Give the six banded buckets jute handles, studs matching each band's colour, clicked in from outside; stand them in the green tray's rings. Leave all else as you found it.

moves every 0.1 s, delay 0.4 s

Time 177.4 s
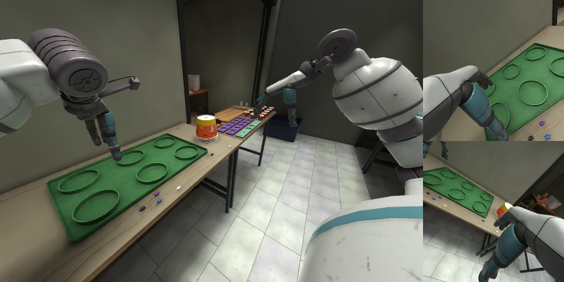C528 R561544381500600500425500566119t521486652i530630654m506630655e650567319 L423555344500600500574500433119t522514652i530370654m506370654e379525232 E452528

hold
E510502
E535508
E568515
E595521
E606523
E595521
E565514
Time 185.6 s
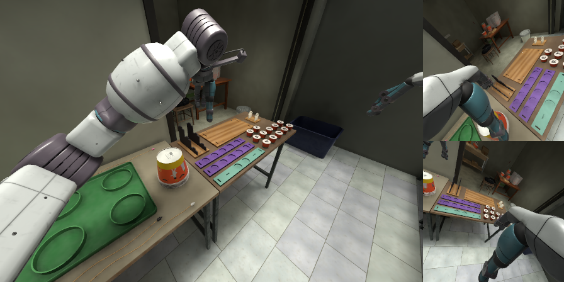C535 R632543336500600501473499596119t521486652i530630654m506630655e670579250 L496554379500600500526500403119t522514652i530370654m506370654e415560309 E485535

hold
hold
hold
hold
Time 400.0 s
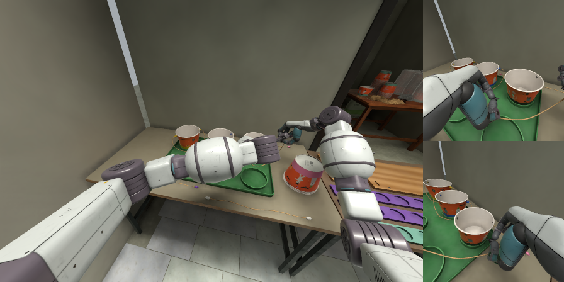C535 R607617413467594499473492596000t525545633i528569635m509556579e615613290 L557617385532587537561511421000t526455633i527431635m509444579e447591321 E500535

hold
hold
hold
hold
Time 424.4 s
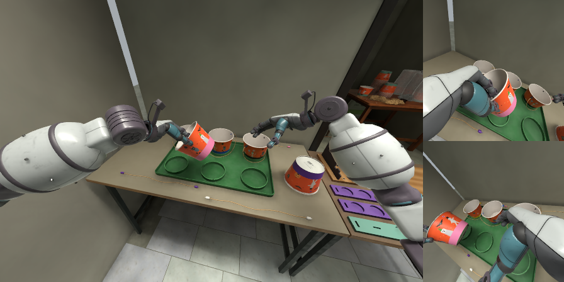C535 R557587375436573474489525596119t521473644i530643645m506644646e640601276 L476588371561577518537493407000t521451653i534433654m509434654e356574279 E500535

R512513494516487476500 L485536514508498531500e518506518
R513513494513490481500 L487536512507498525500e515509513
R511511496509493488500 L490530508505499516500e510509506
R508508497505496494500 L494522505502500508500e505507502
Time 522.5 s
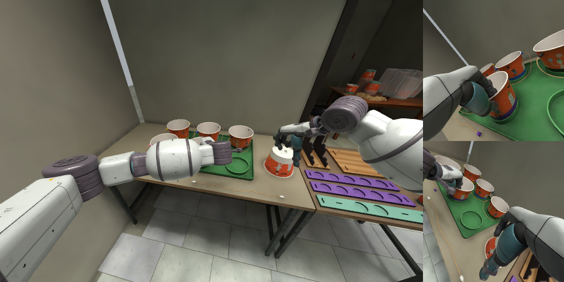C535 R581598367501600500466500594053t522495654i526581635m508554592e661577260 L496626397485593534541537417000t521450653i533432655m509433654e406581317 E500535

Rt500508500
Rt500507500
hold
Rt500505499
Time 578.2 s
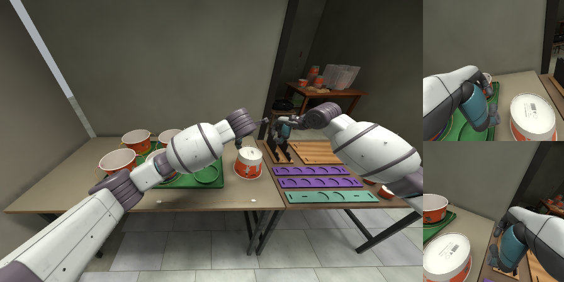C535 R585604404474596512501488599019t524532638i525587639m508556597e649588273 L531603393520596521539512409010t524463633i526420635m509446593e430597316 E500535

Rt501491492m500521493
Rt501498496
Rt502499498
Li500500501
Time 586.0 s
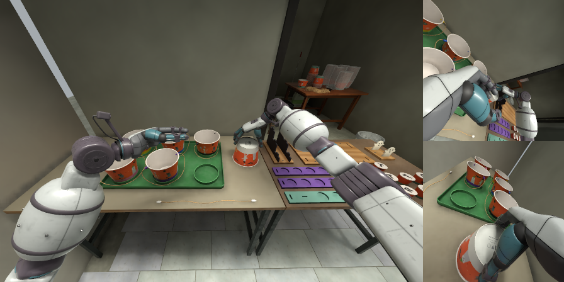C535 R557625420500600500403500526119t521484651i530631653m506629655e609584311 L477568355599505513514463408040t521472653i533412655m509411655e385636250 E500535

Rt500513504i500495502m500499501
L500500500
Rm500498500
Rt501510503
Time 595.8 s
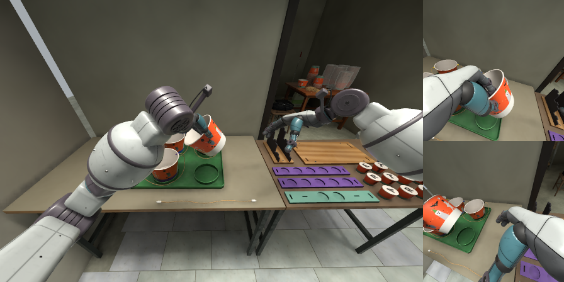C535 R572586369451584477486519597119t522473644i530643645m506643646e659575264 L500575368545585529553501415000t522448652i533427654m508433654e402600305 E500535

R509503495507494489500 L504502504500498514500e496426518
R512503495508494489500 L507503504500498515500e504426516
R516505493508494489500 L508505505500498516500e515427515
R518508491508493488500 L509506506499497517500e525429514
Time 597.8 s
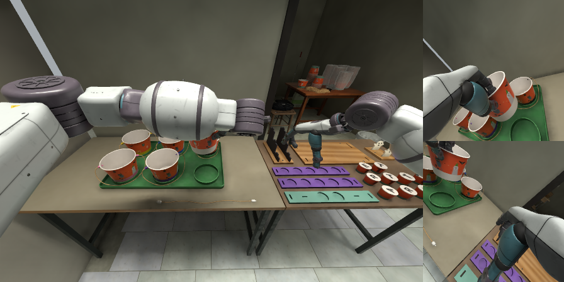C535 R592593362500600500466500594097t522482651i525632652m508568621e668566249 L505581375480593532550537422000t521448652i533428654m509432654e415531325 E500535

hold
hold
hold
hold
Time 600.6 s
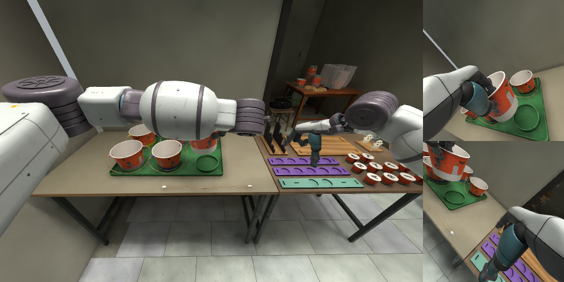C535 R592593363500600500466500594084t521486652i522628653m509554593e668566250 L505581375480593532550537422000t521448652i533428654m509432654e415531326 E500535

hold
hold
hold
hold
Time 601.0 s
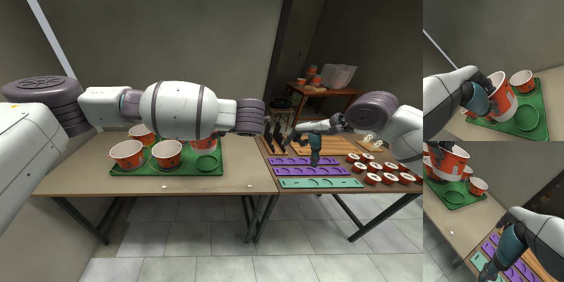C535 R592593363500600500466500594084t521486652i522628653m509554593e668566249 L505581375480593532550537422000t521448652i533428654m509432654e415531325 E500535

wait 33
Rt500507502i500499501 L501510504e501494500
Rt500511502i499496501 L501522509e505488500
Rt500513501i499492501 L502538515e513481501
Rt500512500i500490501 L503550520e518487503
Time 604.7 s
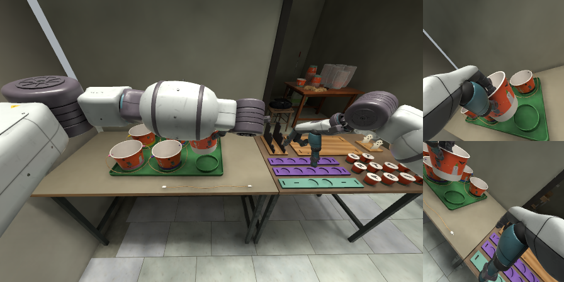C535 R592593363500600500466500594084t521486652i522628653m509554593e668566250 L505581375480593532550537422000t521448652i533428654m509432654e415531325 E500535

Rt500511500i500489500 L503557523e518510506
Rt500511500i500490500 L503555523e512524506
Rt500510499i500490500 L501545518e509525505
Rt501510493i500489497 L501528512e506517503
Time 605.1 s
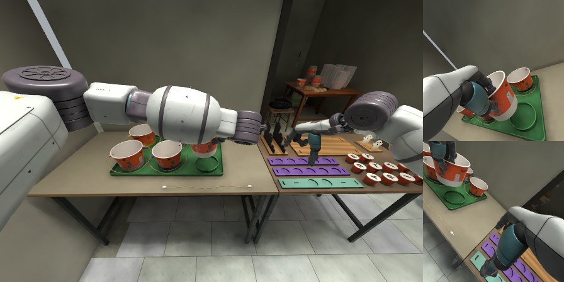C535 R592593363500600500466500594067t522500653i521619655m509554593e668566250 L506596381480593532550538422000t521448652i533428654m509432654e421526326 E500535

Rt502512485i501489491 L501515504
Rt502510482i502489486
Ri503491483
Rt500506493i502491489
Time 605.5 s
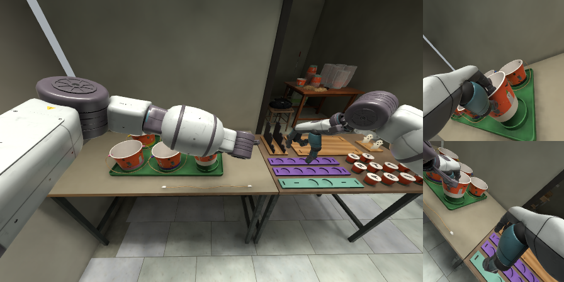C535 R592593362500600500466500594047t522513652i521606654m509554593e668566249 L506615388479593531550537422000t521448652i533428654m509432654e425534328 E500535

Rt500508498i502491495
Rt500510499i501490499
Ri501495500 L500500501
R501500500i501495500
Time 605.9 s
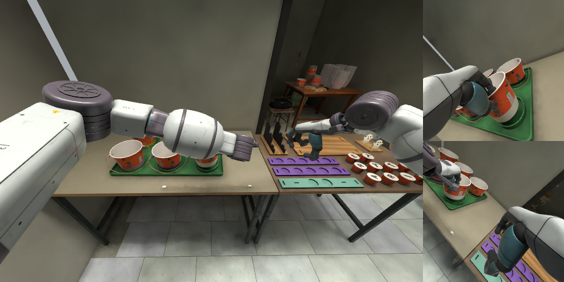C535 R592593362500600500466500594029t524524634i524592636m509554593e668566250 L506615389480593532550537422000t521448652i533428654m509432654e425535328 E500535

Rt501500500i500496500
Rt500499500 Lt498496499
Rt500501500i500498500
Rt500504500
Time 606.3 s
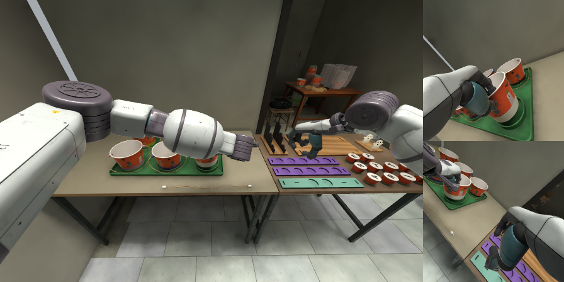C535 R592593363500600500466500594015t524533633i526583635m509554593e668566249 L506615389480593532550537422000t521448652i533428654m509432654e425535328 E500535

Rt500502499i500498499 L501501500
Rt500502500i500500499 L502503501500500501500
Rt500500499i500499499 L504508502500500503500
Rt500502499i500497499m500500498 L505513504500500504500
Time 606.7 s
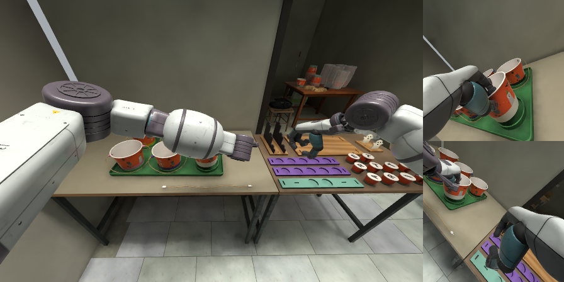C535 R592593363500600500466500594012t524534633i526580635m509554593e668566249 L506615389480593532550537422000t521448652i533428654m509432654e425535328 E500535

Rt500499500i500501501m500500501 L505516503500500504500
Rt500502500i500499500m500500499 L503517503500500503500e512507502
Rt500500501i500502501m500500501 L502517501500500502500e508506501
L501514500e506507501
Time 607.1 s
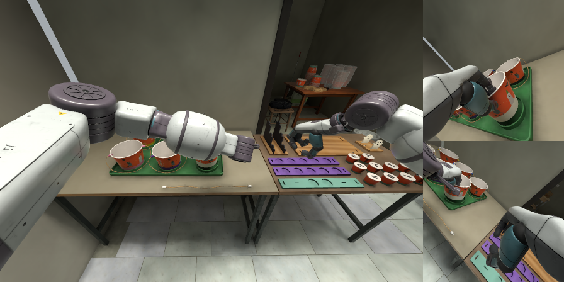C535 R592593363500600500466500594010t524536633i526578634m509554592e668566250 L508619390477592531548539422000t521448652i533428654m509432654e429537329 E500535

L500511499
L500506500
L500502501
L500502500
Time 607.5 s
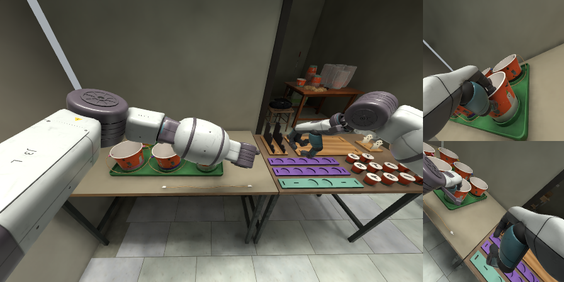C535 R592593363500600500466500594009t524537633i526579635m509554592e668566250 L509626391474591531547540422000t521448652i533428654m509432654e433541330 E500535

hold
hold
hold
Lt499498499i500501499m500502499
Lt501500500i500500501m500501500
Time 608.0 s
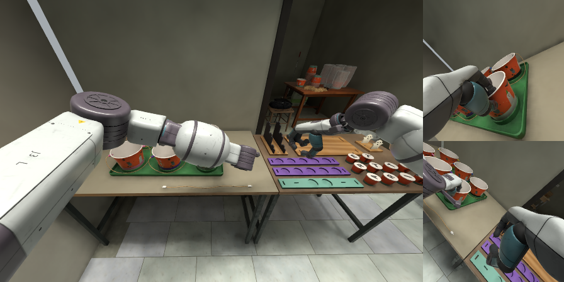C535 R592593363500600500466500594010t524537633i526579635m509554593e668566250 L509627391474591531547540422000t521448652i533428654m509432654e433542330 E500535

Lt500501500i500499500m500499500
Lt500501500i500499500
Lt500501500m500498500
Lt500501500i500498500
Lt500506500i500494500m500495500
Lt500510501i500492501m500493500
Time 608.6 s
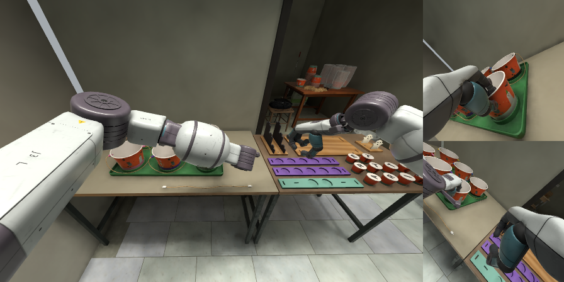C535 R592593363500600500466500594010t524537633i526579635m509554593e668566250 L509627391474591531547540422000t521449652i533427654m509431654e433542330 E500535

Li500494501
Li500498500
Lt501503500i500501500
Li501502500
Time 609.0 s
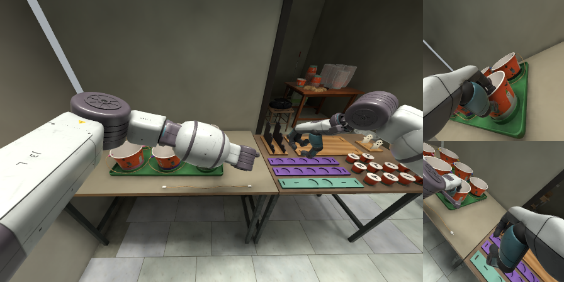C535 R592593363500600500466500594010t524537633i526579635m509554593e668566249 L509628391474591531547540422006t521453652i533423654m509428654e433542330 E500535

L500497500i501502500
L500493500i500503500
L501485499
L501477498e497485499
L501468499e496477498
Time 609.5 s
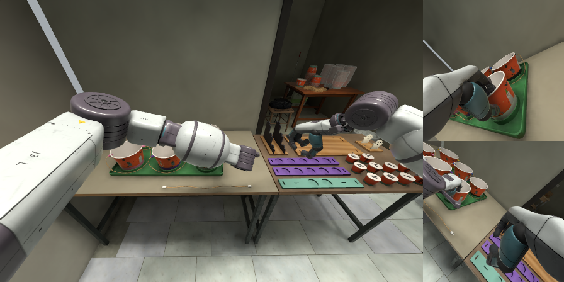C535 R592593363500600500466500594010t524537633i526579635m509554593e668566249 L509627391474591531547540422018t521461653i534420655m509423655e433542330 E500535

L501462499e497476498
L501463499e496480498
L501472499e496485498
L501481501
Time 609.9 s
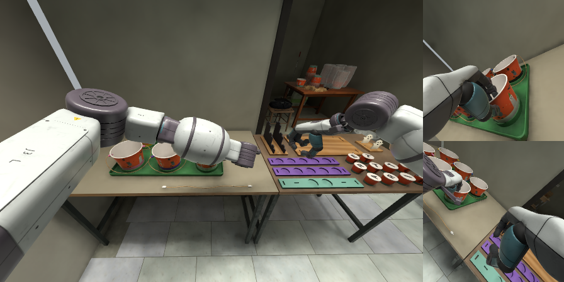C535 R592593363500600500466500594010t524537633i526579635m509554593e668566249 L509620390474591532547541422017t521461653i533423655m509423655e432536329 E500535

L500492501
hold
hold
hold
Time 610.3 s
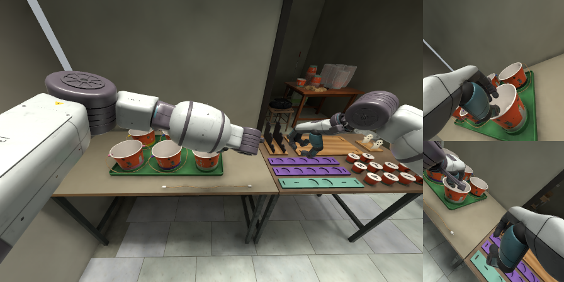C535 R592593363500600500466500594010t524537633i526579635m509554593e668566249 L509606390474591532547540422017t521461653i533423655m509423655e430529328 E500535

L500493500
L499484500
L493476499e491484496
L485473497e484482494
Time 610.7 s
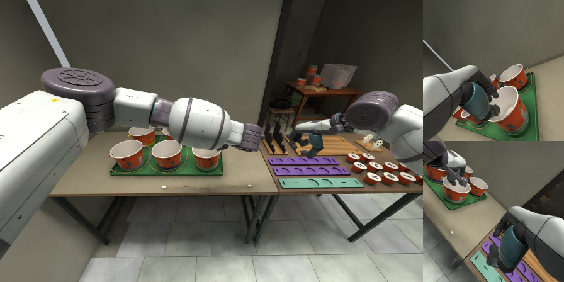C535 R592593363500600500466500594010t524537633i526579635m509554593e668566249 L509605390474591531547540422017t521461653i533423655m509423655e430529328 E500535

L475475496e473482491
L469482495499500500500e469486490
L472489496
L480498497
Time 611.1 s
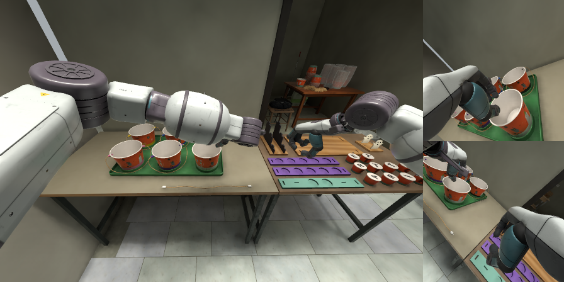C535 R592593363500600500466500594010t524537633i526579635m509554593e668566249 L506596390474591532547541422017t521461653i533423655m509423655e426523327 E500535

L491498500
L497500500
hold
hold
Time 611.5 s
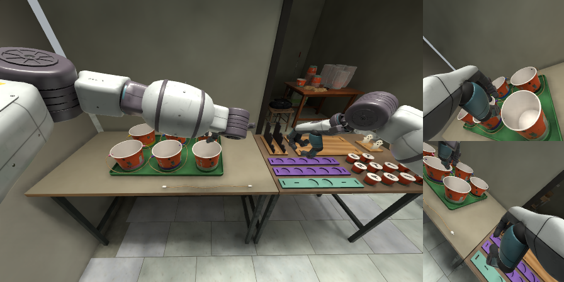C535 R592592363500600500466500594010t524537633i526579635m509554593e668566249 L495590388474591531547540421017t521461653i533423655m509423655e415519323 E500535

hold
hold
L501502499499501499500
L502503498497502499500e496507500
L503505497496502498500
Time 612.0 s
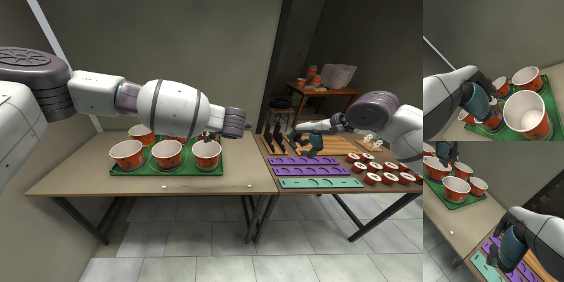C535 R592593363500600500466500594010t524537633i526579635m509554593e668566249 L494590388474591531547540421017t521461653i533423655m509423655e414519323 E500535

L503506496495503497500e491517500
L502507495494504497500e486522499
L501508494494505496500e482522497
L501508494493506495500e481525496
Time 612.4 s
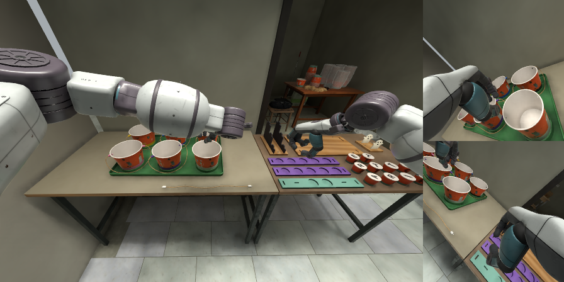C535 R592593363500600500466500594010t524537633i526579635m509554593e668566249 L495591387475593529546537420017t521461653i533423655m509423655e412521323 E500535

L500507494493506495500e479529495
L498507494493507494500e477532493
L495505495493508494500e474533490
L492504496493508494500e474535488
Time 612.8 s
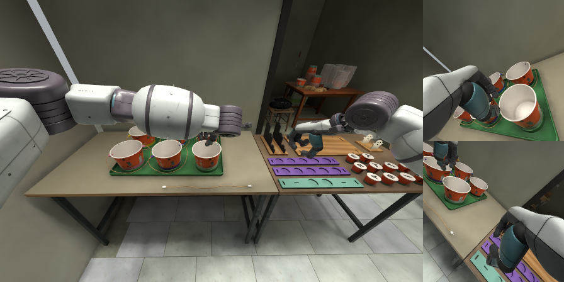C535 R592593363500600500466500594010t524537633i526579635m509554593e668566249 L496595384482596522542528414017t521461653i533423655m509423655e406531322 E500535

L488503497494507494500e473535486
L484503497495507494500e472536483
L480502498496508494500e471536480
L476499499497508494500e471534477
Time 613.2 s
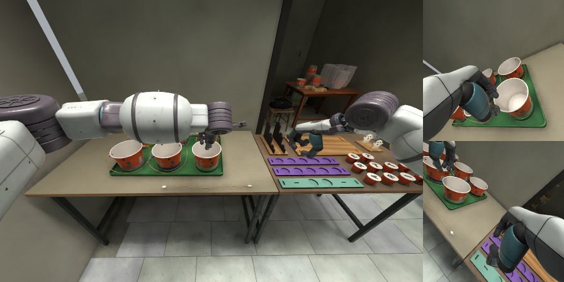C535 R592593363500600500466500594010t524537633i526579635m509554593e668566249 L496597382492599513534515407017t521461653i533423655m509423655e396545318 E500535

L472499500498507495500e471533475
L468498501500506496500e471531473
L465499500500506497500e472529472
L462497500501506498500e473526470
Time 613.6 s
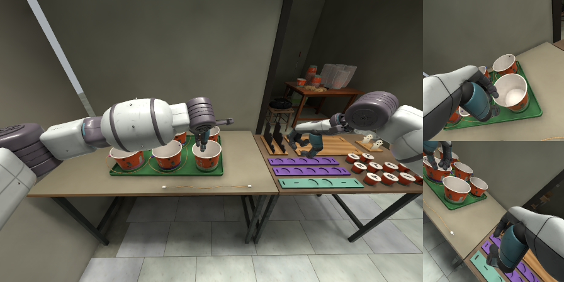C535 R592593363500600500466500594010t524537633i526579635m509554593e668566249 L489598380501600506524506403017t521461653i533423655m509423655e384560310 E500535

L460496500502505499500e474523469
L460496499503505500500e476520469
L460496499503504501500e478518470
L460495498503503501500e479514471
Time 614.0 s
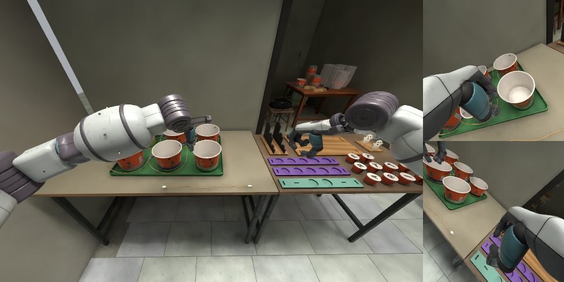C535 R592593363500600500466500594010t524537633i526579635m509554593e668566249 L475597380507600505515504401017t521461653i533423655m509423655e373572298 E500535

L461495497503503502500e480511472
L464495497504503503500e483509474
L466495497504503503500e485507476
L470495497503502503500e487505479
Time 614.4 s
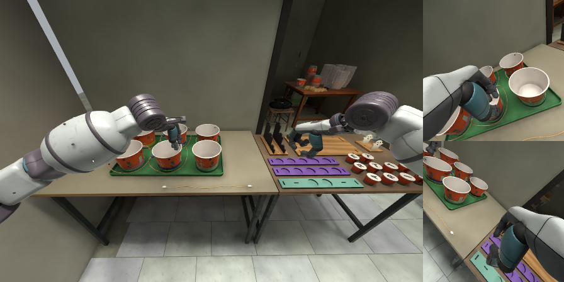C535 R592593363500600500466500594010t524537633i526579635m509554593e668566249 L458595380508599509509508401017t521461653i533423655m509423655e363580285 E500535

L474496497502502503500e489503482
L479495497502502503500e492502485
L483497497502501503500e493502488
L487497498e495501492
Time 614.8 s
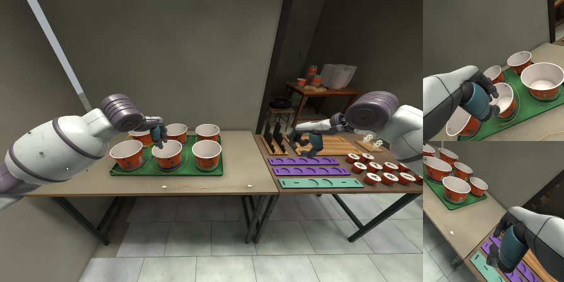C535 R592593363500600500466500594010t524537633i526579635m509554593e668566249 L442593379504599514504514401017t521461653i533423655m509423655e356583274 E500535

L492499499501500501500e497501495
L496499500
hold
hold
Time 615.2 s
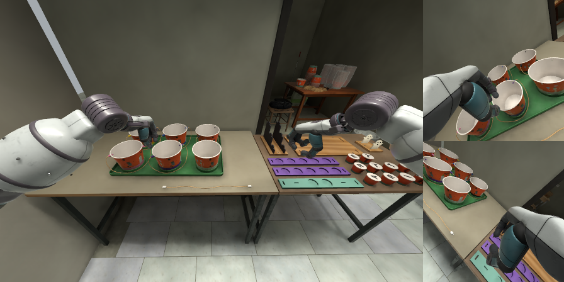C535 R592593363500600500466500594010t524537633i526579635m509554593e668566249 L433591378501599517501517401017t521461653i533423655m509423655e353583269 E500535

hold
Lt500502501i500496501m500501499
Lt500514503i499482504m499511490
Lt500533503i496465503m498522469
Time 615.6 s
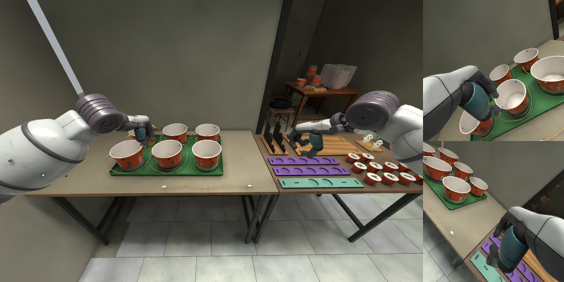C535 R592593363500600500466500594010t524537633i526579635m509554593e668566249 L432590377500598518501518402017t521461653i533423655m509423655e352583268 E500535

Lt500544499i492458499m499520452
Lt500540496i493465495m500512455
Li492480495
Lm501502489
Lm501500494
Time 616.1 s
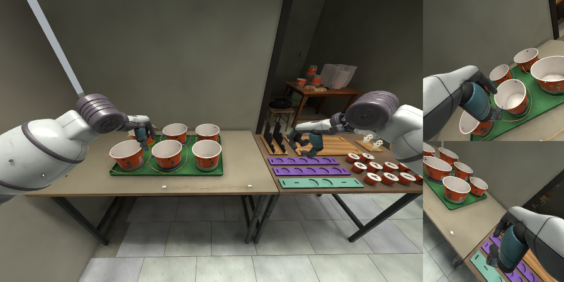C535 R592593363500600500466500594010t524537633i526579635m509554593e668566249 L432590377500598518501518402052t521489656i530390658m507444624e352583268 E500535

Li498501500m501499495
R499498500500498500500 L500494500t500497501i499504501
R498495500500495500500 L500485500t500493501i499507501
R496491501499490501500 L500470500t500490501i500508500
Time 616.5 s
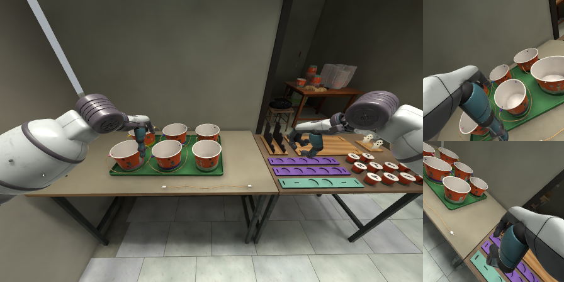C535 R592593363500600500466500594010t524537633i526579635m509554593e668566249 L432590377500598518501518402083t521513652i522372654m508447597e352583268 E500535

R493487501499484502500 L500455501t500489500i500508499
R491489502499479502500 L501445501t500490500i500506499
R490495502498477502500 L502440500499501501500t500489500i500506499e508476524
R488505502498477502500 L505446496499505500500t500489500i500508500e507476520
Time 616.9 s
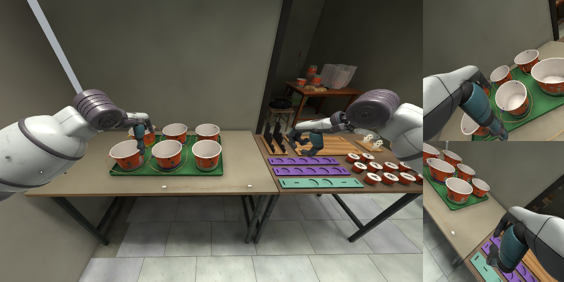C535 R591591363500600500459500591010t524537633i526579635m509554593e667566251 L432584377500598518501518402072t521507653i521382656m509446593e353581270 E500535

R487513502498477501500 L510458492499511499500t500490499i500510496
R486519501497477501500 L515475486498520499500t501490493i501511491
R486519502497477501500 L519487483497529498500t502489485i502510485
R487520502497477501500 L522497481496534497500t502489482i503509484
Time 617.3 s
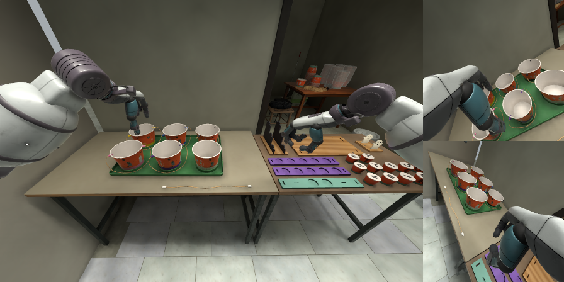C535 R587589363498600498432500573010t524537633i526579635m509554593e664569257 L433560377501598517498517402055t521494653i521391655m509446593e356572279 E500535

R486520502498477501500 L522502481495537497500t501494487i502509489
R486520502498477501500 L519508484495538498500t501494493i502509495
R487520502497477500500 L514516489495538498500t500493497i501510499
R487520502497477500500 L509525495495538499500t500490499i500505500
